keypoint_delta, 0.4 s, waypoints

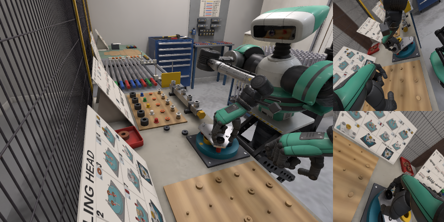R 210 395 510, 0 100 0, -99 0 -12, 27, tips 15 18 124, 15 76 125, 7 44 73, -10 40 63, -21 39 57. L 305 336 316, 1 100 0, 75 -1 -66, 24, tips 17 -20 107, 17 -74 108, 7 -43 74, -10 -40 66, -21 -39 59. Base. Camera 480, 1 48 88, 100 -1 0

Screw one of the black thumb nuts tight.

R512500513504499500495499499t500499500i500499500m500500500r500500503l500500501 L501501501495499502501499496t500500500i500500500m500500500r500500499l500501500 B500500500
